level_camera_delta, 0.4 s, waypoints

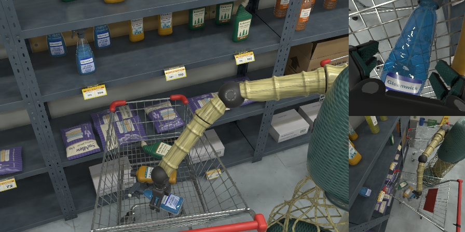R -54 1629 1104, -2 99 12, 40 -10 91, 112. Camera 1677, 1 69 72, 100 -1 0

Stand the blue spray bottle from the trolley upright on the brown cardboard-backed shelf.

R500505501500500501500
